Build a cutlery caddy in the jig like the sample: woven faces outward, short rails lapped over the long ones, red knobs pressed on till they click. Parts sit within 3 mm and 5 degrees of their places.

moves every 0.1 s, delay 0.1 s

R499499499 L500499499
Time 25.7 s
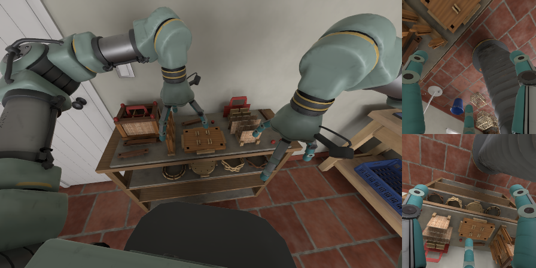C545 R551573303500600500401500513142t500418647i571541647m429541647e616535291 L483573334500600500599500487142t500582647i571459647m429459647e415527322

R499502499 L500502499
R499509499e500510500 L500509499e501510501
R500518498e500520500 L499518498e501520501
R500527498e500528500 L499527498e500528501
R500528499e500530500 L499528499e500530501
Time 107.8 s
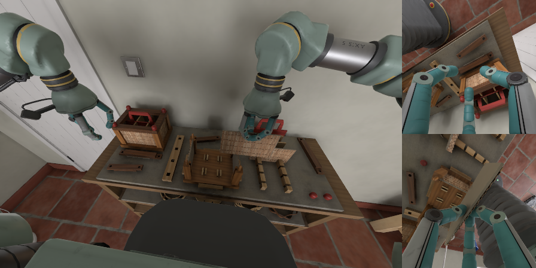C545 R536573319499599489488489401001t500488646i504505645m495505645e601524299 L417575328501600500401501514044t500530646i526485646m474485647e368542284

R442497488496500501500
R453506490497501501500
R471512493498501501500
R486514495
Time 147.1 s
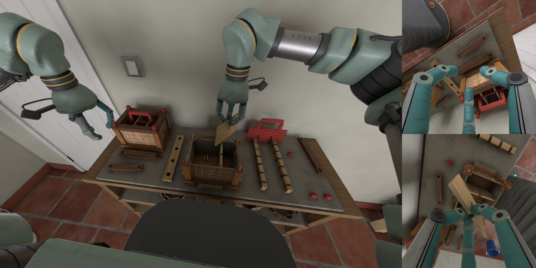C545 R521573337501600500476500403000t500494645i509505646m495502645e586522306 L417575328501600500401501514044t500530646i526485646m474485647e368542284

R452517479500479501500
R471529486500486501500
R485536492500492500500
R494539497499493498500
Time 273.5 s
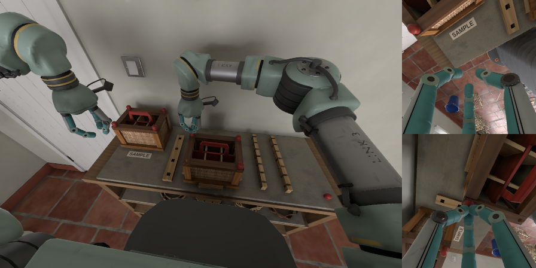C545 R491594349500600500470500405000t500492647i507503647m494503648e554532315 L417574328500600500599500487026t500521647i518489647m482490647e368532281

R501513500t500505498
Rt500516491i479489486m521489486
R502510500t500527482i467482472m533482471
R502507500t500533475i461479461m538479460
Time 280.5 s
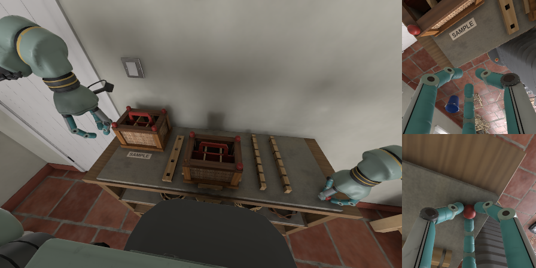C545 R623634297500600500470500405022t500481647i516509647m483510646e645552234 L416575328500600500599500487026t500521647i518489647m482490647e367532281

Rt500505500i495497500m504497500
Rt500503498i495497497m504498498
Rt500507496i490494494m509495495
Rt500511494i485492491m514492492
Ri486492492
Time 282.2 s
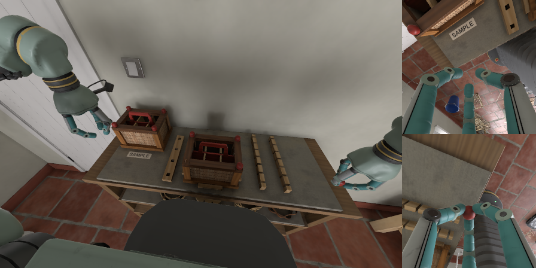C545 R613603299500600500470500404016t500484646i513508646m485509646e645546234 L416575328500600500599500487026t500521647i518489647m482490647e367532281

R434478508
R432485508
R431490508
R431493508
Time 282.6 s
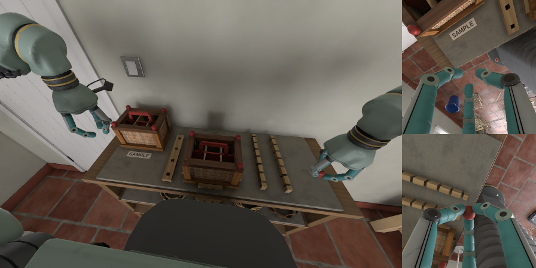C545 R592595302501600500470500405016t500484646i513508646m485509646e642537249 L417574328500600500599500487026t500521647i518489647m482490647e367532281

R431494509
R431494509
R430494509e457487563
R430494508
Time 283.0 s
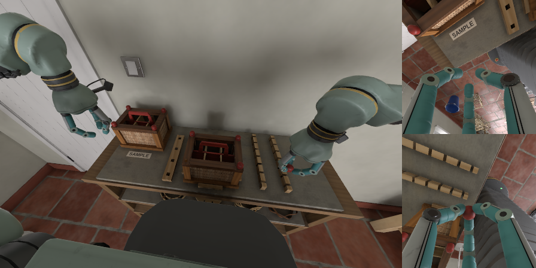C545 R568593305501600500470500405016t500484646i513508646m485509646e632532270 L417574328500600500599500487026t500521647i518489647m482490647e367532280

R430494508
R431494508
R431494509
R432494509
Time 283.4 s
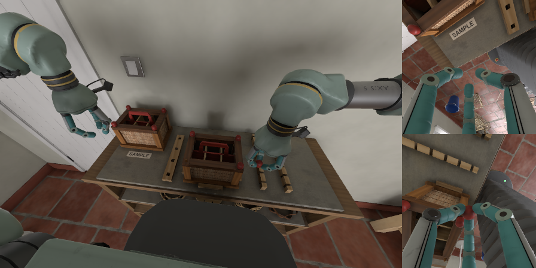C545 R544591308500600500470500405016t500484646i513508646m485509646e615528290 L417574328500600500599500487026t500521647i518489647m482490647e367532280

R432495509
R432495508
R432494508
R432494508
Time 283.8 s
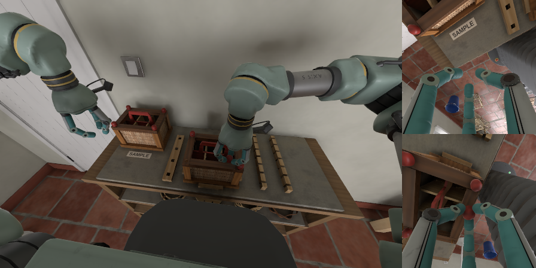C545 R521590311500600500470500405016t500484646i513508646m485509646e593526305 L417575328500600500599500487026t500521647i518489647m482490647e368532280

R432495508
R434497508
R441503507
R452510506
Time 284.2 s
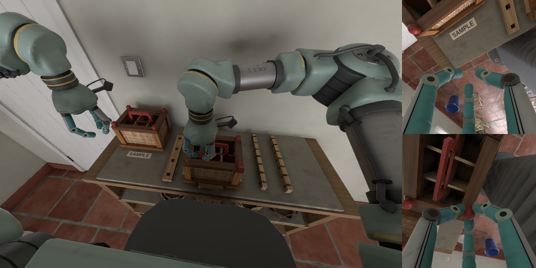C545 R497589315500600500470500405016t500484646i513508646m485509646e570525312 L417574328500600500599500487026t500521647i518489647m482490647e368532280

R470515503
R486515501
R497510499
hold
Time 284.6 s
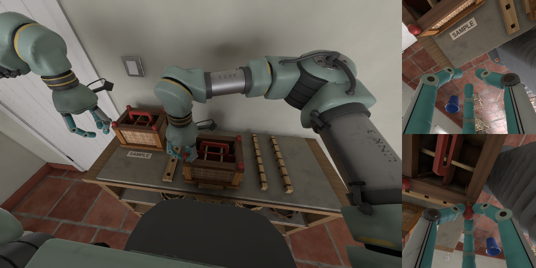C545 R487593316500600500470500405016t500484646i513508646m485509646e558528314 L417575328500600500599500487026t500521647i518489647m482490647e368531280

hold
hold
hold
R501499499
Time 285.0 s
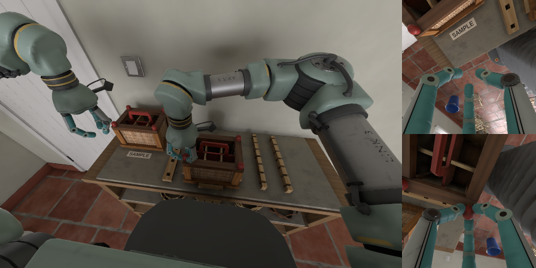C545 R487594316500600500470500405016t500484646i513508646m485509646e557529314 L417574328500600500599500487026t500521647i518489647m482490647e368531280

hold
R503499499
hold
Ri488492493m514493492
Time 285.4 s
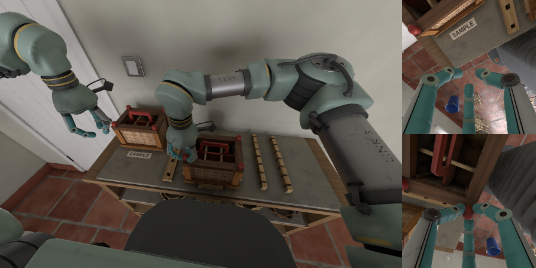C545 R487594316500600500470500405016t500484646i513508646m485509646e557529314 L417574328500600500599500487026t500521647i518489647m482490647e368531280

hold
hold
R501500498
R502501497
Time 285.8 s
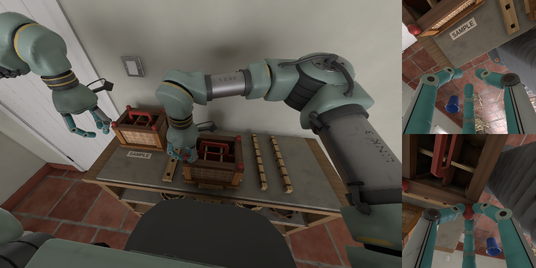C545 R487594316500600500470500405016t500484646i514507646m486509646e558529314 L417574328500600500599500487026t500521647i518489647m482490647e368531280

R502503497
R502504498
R501505499
R501506499
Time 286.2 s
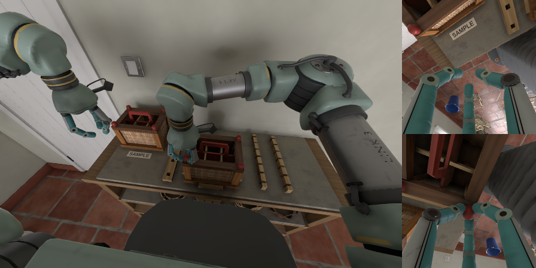C545 R488596316500600500470500404016t500484646i514507646m486509646e558530314 L417574328500600500599500487026t500521647i518489647m482490647e368531280

R501506499
R501505498i487493493m512493494
R501503498
hold
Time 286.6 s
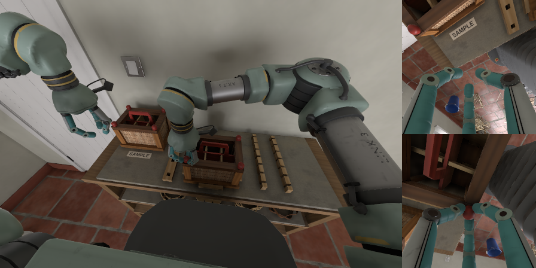C545 R488598316500600500470500405016t500484646i514507646m486509646e558532315 L417574328500600500599500487026t500521647i518489647m482490647e368531280

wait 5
R500499498
hold
hold
Rt500505498i493497497m506496497
Rt500499500i499500500m501500500
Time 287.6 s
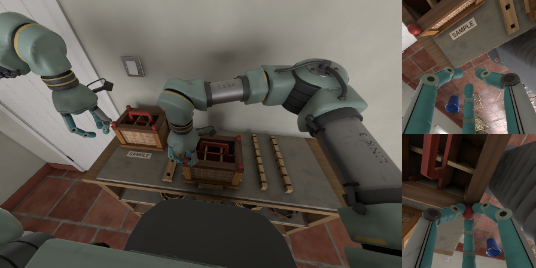C545 R487598316500600500470500405016t500484646i514507646m485509646e557532315 L417574328500600500599500487026t500521647i518489647m482490647e368531280

Rt500498500i501501500m499501500
Rt500497500i503501500m498502500
Rt500497500i503502500m497502500
Rt500494500i507504500m494504500
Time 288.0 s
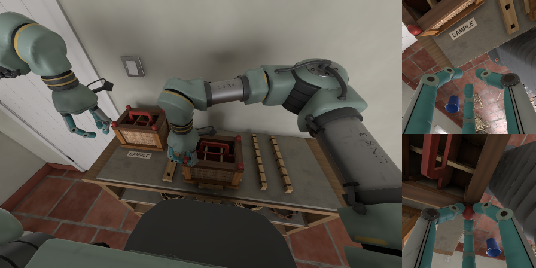C545 R487598316500600500470500405020t500482646i515509647m484509646e557532315 L417574328500600500599500487026t500521647i518489647m482490647e368531280

Rt500494500m496502500
hold
Ri502501500
Rm499500500
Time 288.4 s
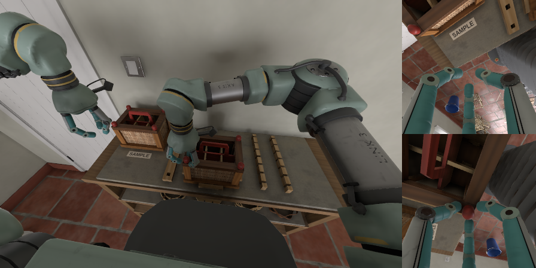C545 R487598316500600500470500405033t500475646i522512647m479512646e557532315 L417574328500600500599500487026t500521647i518489647m482490647e368531280

R501495499
R501490499
R501485499
R501484499
R500486500
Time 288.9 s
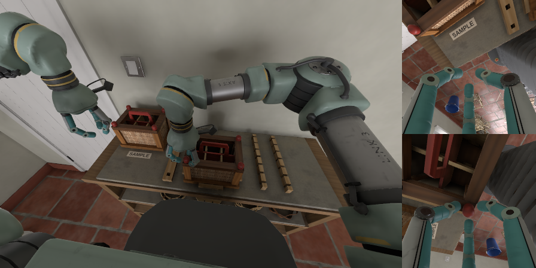C545 R487596316500600500470500404034t500475646i522512647m478512646e557531314 L417574328500600500599500487026t500521647i518489647m482490647e368531280

hold
hold
hold
hold
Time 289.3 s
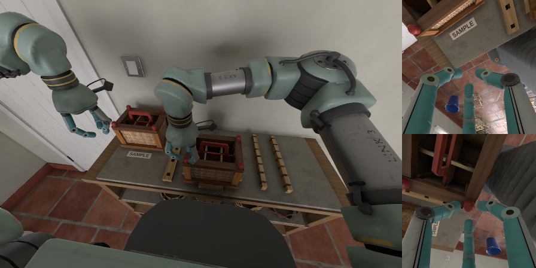C545 R487593316500600500470500405034t500475646i522512647m478512646e557528314 L417574328500600500599500487026t500521647i518489647m482490647e368531280

Rt500505500i495497500m504498500
hold
Rt500505500
Rt500505500i495497500m504498500
Rt500505500i495497500m504498500
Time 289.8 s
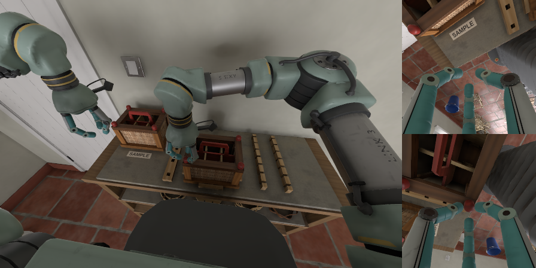C545 R487593316500600500470500405024t500480646i517510647m482510646e557528314 L417574328500600500599500487026t500521647i518489647m482490647e368531280

Rt500505500i495497500
Rt500505500i495497499m504498500
Rt500505500i495497499m504498500
Rt500505500i495497500m504498500
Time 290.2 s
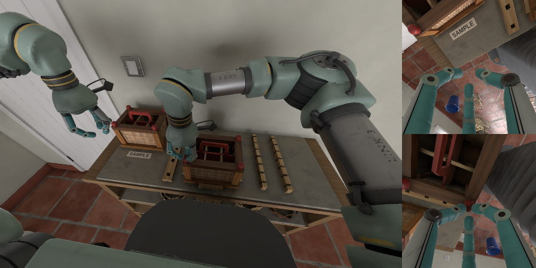C545 R487593316500600500470500405013t500486647i512507647m486508646e557528314 L417574328500600500599500487026t500521647i518489647m482490647e368531280

Rt500505500i496498500m504498500
Rt500505500i496498500m504498500
Rt500505500i495497500m504497500
Rt500504500m504497500
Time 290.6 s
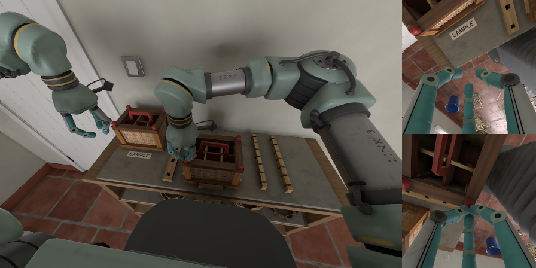C545 R487593316500600500470500405003t500492647i507504647m490506647e557528314 L417574328500600500599500487026t500521647i518489647m482490647e368531280

Rm504497500
R501500498t500503499m505497500
R501502498t500506497i493496496m505497497
R501504498i493495496m505497497
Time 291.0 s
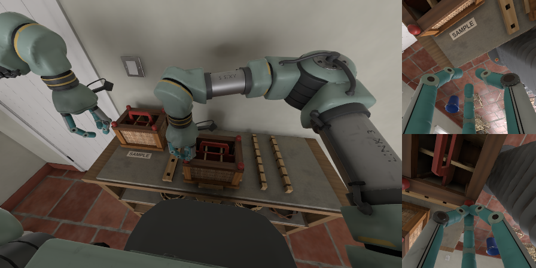C545 R487593316500600500470500405000t500493648i507504648m493504648e557528314 L417574328500600500599500487026t500521647i518489647m482490647e368531280

R501507499i493496496
R500510499t500506497m505497497
R500512499t500511494i487492492m512494492
R500514499t500523486i473484479m525486480
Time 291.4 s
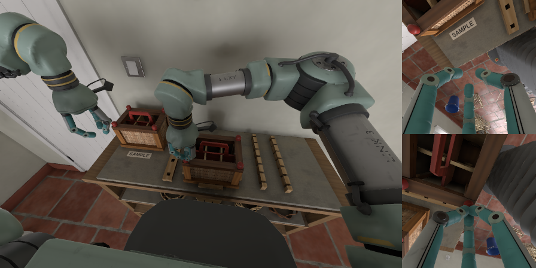C545 R487594316500600500470500405000t500493647i506504647m493504647e557529315 L417574328500600500599500487026t500521647i518489647m482490647e368532281

R501513499t500532476i463478463m536480465
R501511499t500533475i463478461m536480463
R501508499m535480465
R501506499t500531476
R500503499
